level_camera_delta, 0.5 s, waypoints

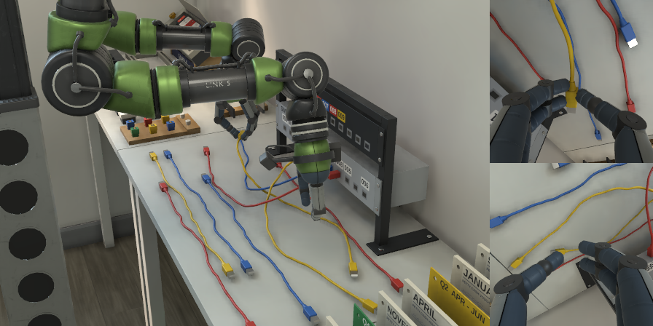R 103 576 1017, 7 95 30, -10 -29 95, 18, tips 0 -18 146, 12 17 147, -12 17 147. L -27 621 1452, 20 98 7, -93 17 33, 7, tips 0 13 144, 12 -10 146, -12 -12 146. Base. Camera 1527, -1 43 90, 100 3 0

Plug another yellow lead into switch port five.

R500500500500500500501t500500500i500500500m500501500 L535503439500561505493t500485493i500513495m500513495 B500500500
